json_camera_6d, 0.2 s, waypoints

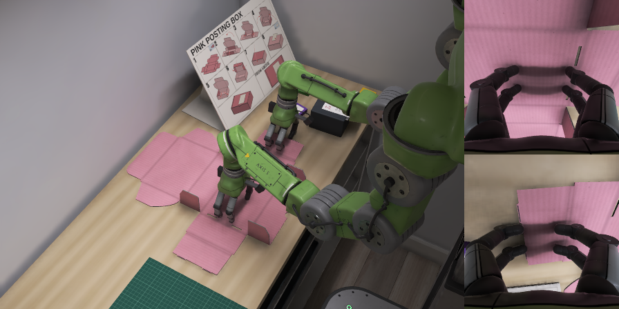R 150 -37 1763, -7 75 66, -49 55 -68, 43, tips 18 -33 132, 18 26 130, -18 26 130, -18 -32 132. L 5 141 1589, -1 67 74, -50 64 -58, 72, tips 19 44 146, 18 -44 146, -18 -44 146, -18 45 146. Base. Camera 1287, 0 -67 -74
{"right": {"position": [0.150, -0.037, 1.763], "rotation": [0.867, 0.370, -0.335, -0.494, 0.546, -0.677], "gripper": 0.043, "thumb": [0.018, -0.033, 0.132], "index": [0.018, 0.026, 0.130], "middle": [-0.018, 0.026, 0.130], "ring": [-0.018, -0.032, 0.132]}, "left": {"position": [0.005, 0.141, 1.589], "rotation": [0.866, 0.375, -0.330, -0.500, 0.643, -0.580], "gripper": 0.072, "thumb": [0.019, 0.044, 0.146], "index": [0.018, -0.044, 0.146], "middle": [-0.018, -0.044, 0.146], "ring": [-0.018, 0.045, 0.146]}, "base": [0.000, 0.000, 0.000]}

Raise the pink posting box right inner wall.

{"right": {"position": [0.145, -0.040, 1.752], "rotation": [0.867, 0.368, -0.335, -0.493, 0.541, -0.681], "gripper": 0.026, "thumb": [0.018, -0.029, 0.130], "index": [0.018, 0.022, 0.129], "middle": [-0.018, 0.022, 0.129], "ring": [-0.018, -0.023, 0.129]}, "left": {"position": [0.007, 0.152, 1.599], "rotation": [0.867, 0.368, -0.336, -0.498, 0.643, -0.582], "gripper": 0.076, "thumb": [0.019, 0.045, 0.146], "index": [0.018, -0.047, 0.148], "middle": [-0.018, -0.044, 0.147], "ring": [-0.018, 0.037, 0.147]}, "base": [0.000, 0.000, 0.000]}
